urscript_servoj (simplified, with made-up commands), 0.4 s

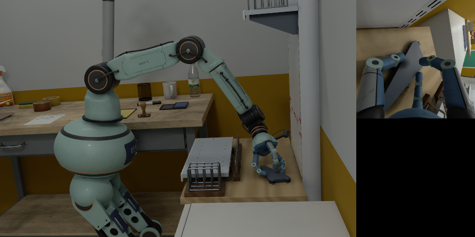R joints 1 63 77 95 -49 19, 627 -207 788, 28 -76 -58, -71 -57 41, 42, tips 0 -35 146, 15 8 141, -24 25 146. Torso joints 275. Base. Camera 593 -1674 1337, -19 96 -23, 98 17 -9
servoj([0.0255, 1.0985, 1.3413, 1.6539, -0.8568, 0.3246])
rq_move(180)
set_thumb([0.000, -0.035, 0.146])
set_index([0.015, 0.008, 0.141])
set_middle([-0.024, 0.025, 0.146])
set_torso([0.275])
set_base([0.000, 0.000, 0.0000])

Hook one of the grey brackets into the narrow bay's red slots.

servoj([0.0258, 1.0508, 1.3845, 1.6530, -0.8548, 0.3239])
rq_move(110)
set_thumb([0.000, -0.056, 0.147])
set_index([0.042, 0.024, 0.146])
set_middle([-0.046, 0.030, 0.147])
set_base([0.000, 0.000, 0.0005])
